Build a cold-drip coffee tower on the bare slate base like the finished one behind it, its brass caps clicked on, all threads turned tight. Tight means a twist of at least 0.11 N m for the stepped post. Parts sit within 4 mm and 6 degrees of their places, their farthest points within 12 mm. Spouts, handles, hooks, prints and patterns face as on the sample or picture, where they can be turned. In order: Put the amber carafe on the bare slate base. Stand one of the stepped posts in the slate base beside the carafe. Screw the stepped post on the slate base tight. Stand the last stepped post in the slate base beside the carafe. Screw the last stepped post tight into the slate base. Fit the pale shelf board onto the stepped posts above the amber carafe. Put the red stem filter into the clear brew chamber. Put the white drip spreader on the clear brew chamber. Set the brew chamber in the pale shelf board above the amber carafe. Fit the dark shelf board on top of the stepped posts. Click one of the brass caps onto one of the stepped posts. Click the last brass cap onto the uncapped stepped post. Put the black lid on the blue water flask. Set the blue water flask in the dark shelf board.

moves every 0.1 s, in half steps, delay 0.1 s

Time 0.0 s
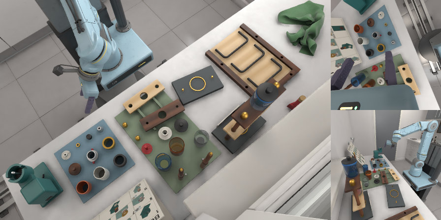C569 R412695343456582463463521590072e407630434

hold
R520510492498492504500
R551528478496480509500
R576542468495470511500
R586546464494466513500
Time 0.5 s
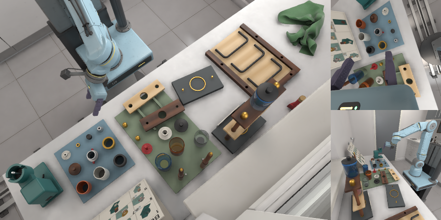C569 R419699340456579457453521586072e408630432

R588546465493466514500
R588546465493466514500
R588546465494466513500
R589548463494464513500
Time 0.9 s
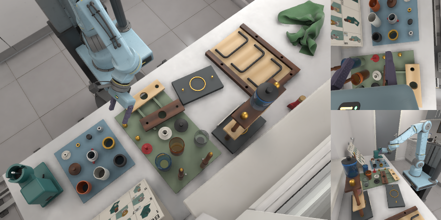C569 R438709332461572442431519570072e415632419

R589548463493464514500
R588546465493466514500
R588544465494466513500
R588546465494466513500
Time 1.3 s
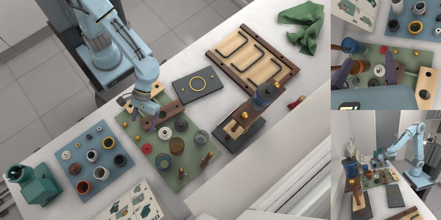C569 R458719324470565430414513549072e425636406

R591548464493464514500
R590546466493464514500
R585544466494466513500
R577540468495470511500
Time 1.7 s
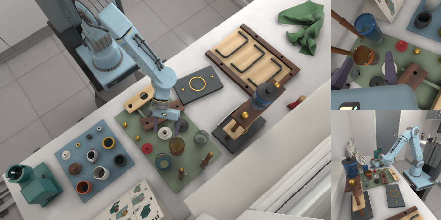C569 R477729316483559421403504524072e437643395

R552528479494480508500
R522512491496490503500
R503500499
hold
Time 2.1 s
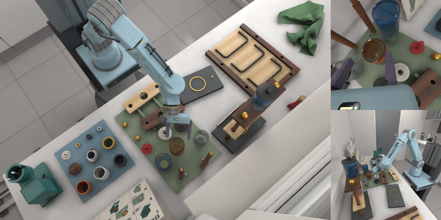C569 R487734313491556418401500512072e445649389

hold
R497508492
R494522480
R492532474501500503500e506520469
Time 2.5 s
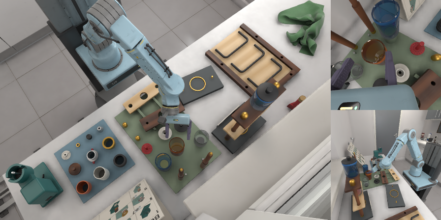C569 R486735312491556418401501511072e444649389

R494532475
R495528478
R496528480
R501518485
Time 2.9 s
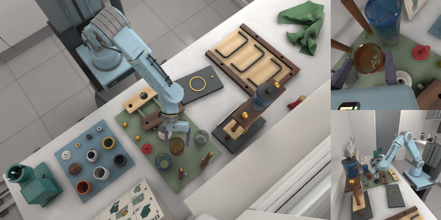C569 R485742306490557418401499511072e447655382

R508508493
hold
R504500502
R502500501500500500460
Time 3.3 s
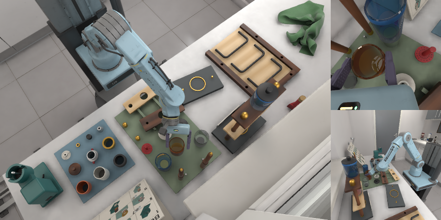C569 R486743305490557418401499511072e448656381

R500500500500500500460
R500500500500500500460
R500500500500500500460
R500500500500500500490
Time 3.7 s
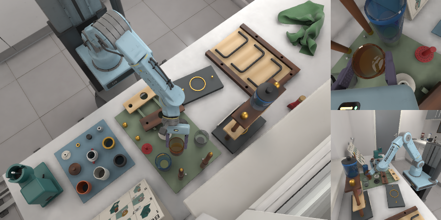C569 R486743305490557418401499511061e448656381

R500500500500500500490
R500500500500500500490
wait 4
R502470505
R506442516
R517436548499492497500
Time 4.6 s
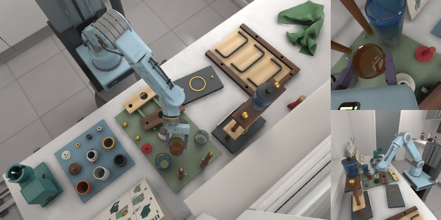C569 R487739306490557418401499511060e446653384

R528452576500484500500
R533464593500480500500
R535476599500482500500
R535488597500482500500
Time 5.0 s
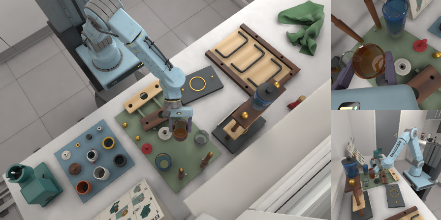C569 R492730320499557418400500501060e443646394

R539498603500480500500
R537506602500478500500
R536510600500478500500e502492528
R536514600500480500500
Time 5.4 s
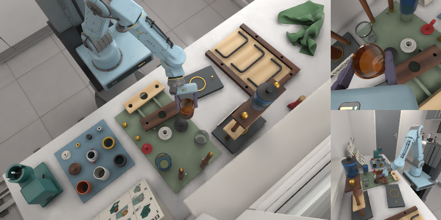C569 R499729342511556418401500486060e442642404

R536516600502482501500
R537518602502480501500
R535516601500480500500
R534516592500482500500
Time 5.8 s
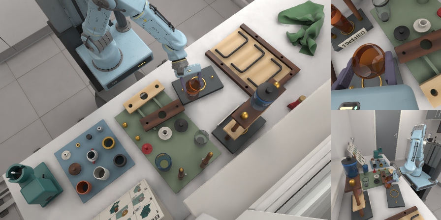C569 R508733367525557421405499469060e446641411

R531514584500484500500
R516508550
hold
hold
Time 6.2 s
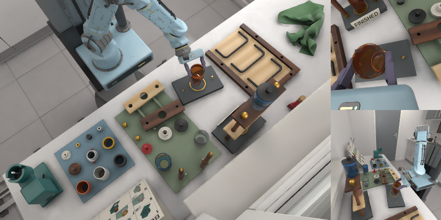C569 R513735381532556424408499461060e449642414

R501500498
R503502499500498500500
R506510487
R511518477
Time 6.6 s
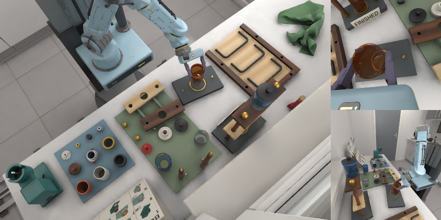C569 R514736380532557424408499460060e450642413

R510520480
R503518493
R500514500
R499512502
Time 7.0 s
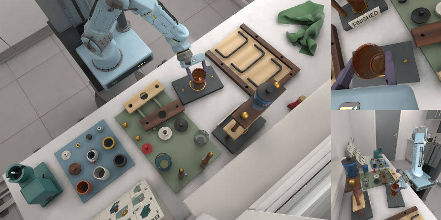C569 R515740377532557424408499460060e452644411

R500508500
R500504500
hold
hold
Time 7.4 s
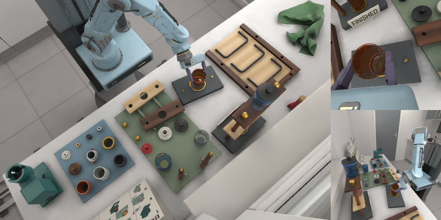C569 R515741377532556424408499460060e454645410

R500504500500500500511
hold
hold
hold
R496500498
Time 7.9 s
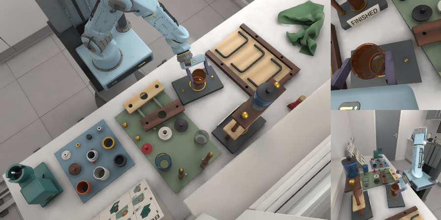C569 R515741377532556424408499460072e454645410

R493500497
R491500496
hold
hold
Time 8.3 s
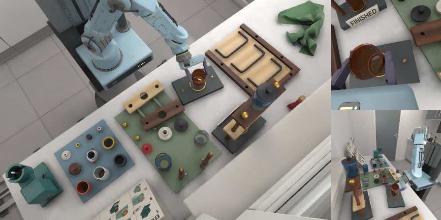C569 R514741377532556424408499460072e453645410

hold
R501466498
R504436491
R515428465
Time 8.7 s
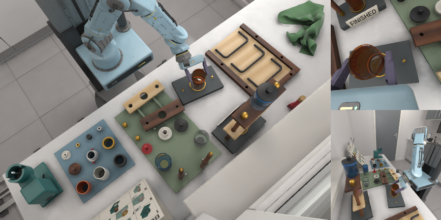C569 R514737376532556424408499460072e448642412

R527442435
R529456416498500499500
R526464410
R517472404e494510462
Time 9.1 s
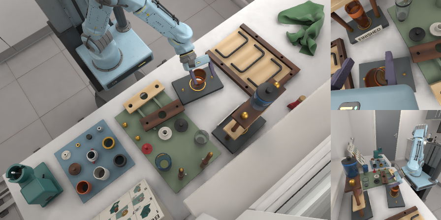C569 R519725362533556424408499460072e444641409

R509474402
R500478402498500499500
R496480403
R490480400
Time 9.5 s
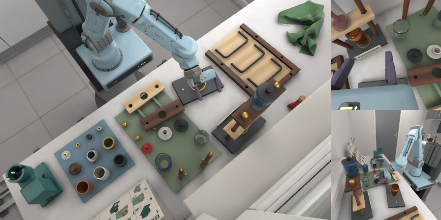C569 R521720341532555423408499461072e443643401

R486482400498500499489
R484484399
R484484399498500499478
R485484402
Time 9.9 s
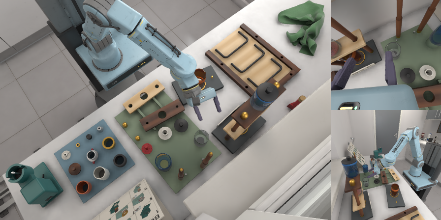C569 R518716319532555423408499461056e442647392

R484482404498500499488
R485484406
R487486421
R493492454
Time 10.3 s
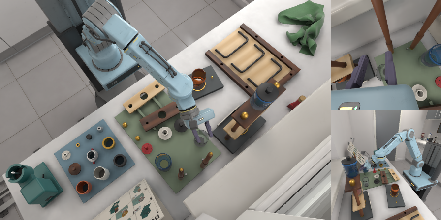C569 R515713300532554422408499461037e441650385

hold
R502498501
hold
R502502496
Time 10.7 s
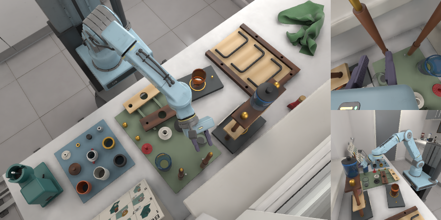C569 R514712295533554422408499461037e441652382

R508508484
R514514471501498498500
R516516468
R513514468498500499500e508526470
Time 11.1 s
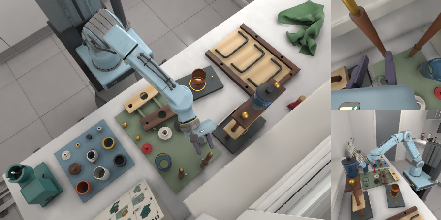C569 R516713291533554423408499460037e442654379

R512514470
R511514472
R512506488
R512502499
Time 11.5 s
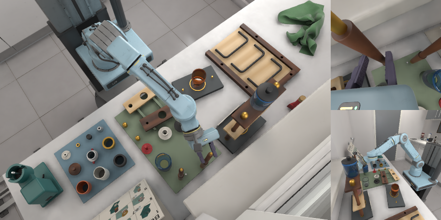C569 R519716285533553422408499460037e445660374

hold
hold
R500500500500500500463
R499500502
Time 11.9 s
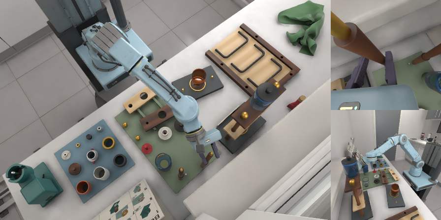C569 R520716285534553422408499460037e445661373

hold
hold
hold
hold
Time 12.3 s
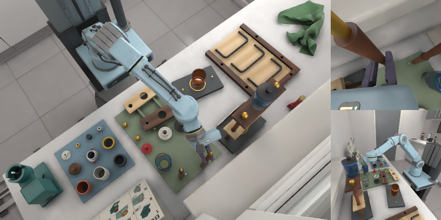C569 R520716285534553422408499460015e445661373

hold
hold
R501474498
R500446500
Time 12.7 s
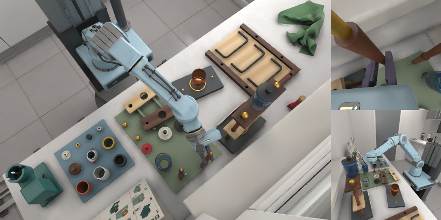C569 R520715285534553422408499460015e445660373

R497416505
R498402514
R494402535500498500500
R490406553500496500500
